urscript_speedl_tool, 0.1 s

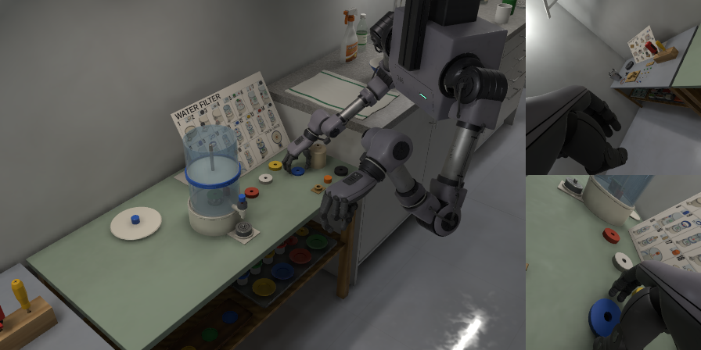R 110 1225 1807, 0 100 0, -95 0 -32, 61, tips 15 9 124, 24 84 125, 5 86 125, -11 40 66, -27 38 60. L 148 808 952, -15 93 -33, 91 26 32, 24, tips 15 -27 124, 22 -67 126, 5 -66 125, -11 -40 66, -27 -38 59. Base. Camera 1245, -2 57 82, 100 3 0

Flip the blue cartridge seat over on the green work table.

speedl(in_tool([-0.002, 0.001, 0.007, 0.00, 0.00, 0.00]), a=5) # right
rq_move(114) # right
set_thumb([0.000, 0.000, 0.000]) # right
set_index([0.000, 0.000, 0.000]) # right
set_middle([0.000, 0.000, 0.000]) # right
set_ring([0.000, 0.000, 0.000]) # right
set_little([0.000, 0.000, 0.000]) # right
speedl(in_tool([0.000, 0.000, 0.000, 0.00, 0.00, 0.00]), a=5) # left
rq_move(190) # left
set_thumb([0.000, 0.000, 0.000]) # left
set_index([0.000, 0.000, 0.000]) # left
set_middle([0.000, 0.000, 0.000]) # left
set_ring([0.000, 0.000, 0.000]) # left
set_little([0.000, 0.000, 0.000]) # left
set_base([0.000, 0.000, 0.00])
